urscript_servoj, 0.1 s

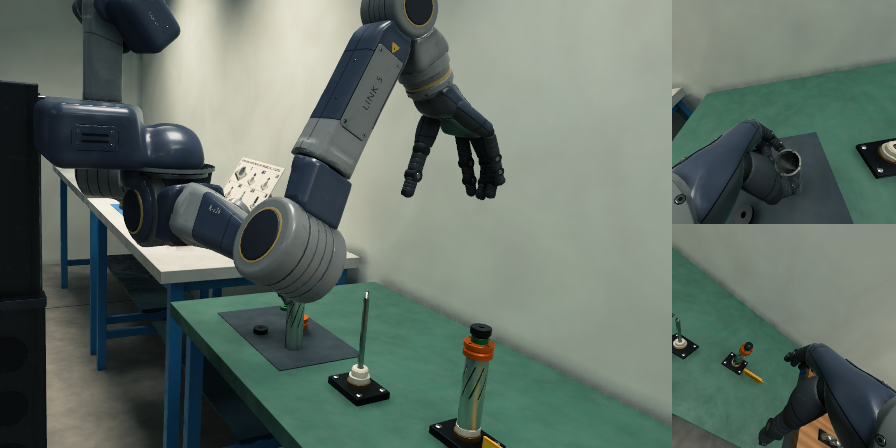R joints 80 95 -28 84 85 -115 3, 374 -459 463, 0 0 -100, 100 0 0, 96, tips 15 -12 123, 21 106 124, 4 106 125, -13 107 122, -28 104 102. L joints 58 70 -102 116 34 -55 91, 478 102 122, 8 -47 -88, -98 -18 0, 21, tips 15 -21 124, 15 -71 125, 7 -44 71, -10 -40 63, -21 -39 56. Torso joints 579. Base. Camera -160 -1034 549, 53 83 -19, 85 -53 8
servoj([1.4009, 1.6585, -0.4855, 1.4611, 1.4844, -2.0137, 0.0526]) # right
rq_move(0) # right
set_thumb([0.015, -0.012, 0.123]) # right
set_index([0.021, 0.106, 0.124]) # right
set_middle([0.004, 0.106, 0.125]) # right
set_ring([-0.013, 0.107, 0.122]) # right
set_little([-0.028, 0.104, 0.102]) # right
servoj([1.0204, 1.2253, -1.7817, 2.0309, 0.5999, -0.9569, 1.5908]) # left
rq_move(199) # left
set_thumb([0.015, -0.021, 0.124]) # left
set_index([0.015, -0.071, 0.125]) # left
set_middle([0.007, -0.044, 0.071]) # left
set_ring([-0.010, -0.040, 0.063]) # left
set_little([-0.021, -0.039, 0.056]) # left
set_torso([0.579])
set_base([0.000, 0.000, 0.0000])

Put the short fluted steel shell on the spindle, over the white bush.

servoj([1.0204, 1.2256, -1.7814, 2.0309, 0.6012, -0.9566, 1.5904]) # left
rq_move(238) # left
set_thumb([0.017, -0.046, 0.117]) # left
set_index([0.018, -0.046, 0.118]) # left
set_middle([0.007, -0.044, 0.068]) # left
set_ring([-0.010, -0.040, 0.060]) # left
set_little([-0.020, -0.040, 0.055]) # left
set_base([0.000, 0.000, -0.0001])
